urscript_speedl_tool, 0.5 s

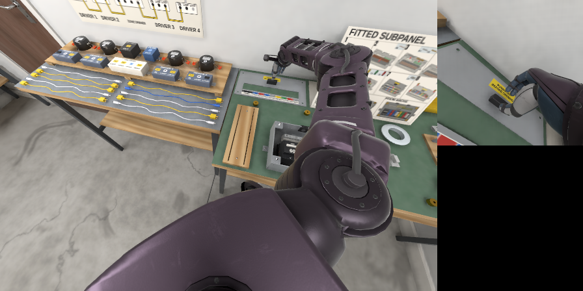R 272 478 648, 0 100 0, 25 0 97, 26, tips 13 20 105, 18 59 105, 3 59 105, -10 60 103, -23 61 92. Base. Camera 1378, 0 88 47, 100 0 0

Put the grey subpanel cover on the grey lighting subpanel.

speedl(in_tool([-0.002, -0.002, 0.028, 0.00, 0.00, 0.00]), a=5)
rq_move(172)
set_thumb([0.000, 0.000, 0.000])
set_index([0.000, 0.000, 0.000])
set_middle([0.000, 0.000, 0.000])
set_ring([0.000, 0.000, 0.000])
set_little([0.000, 0.000, 0.000])
set_base([0.000, 0.000, 0.000])
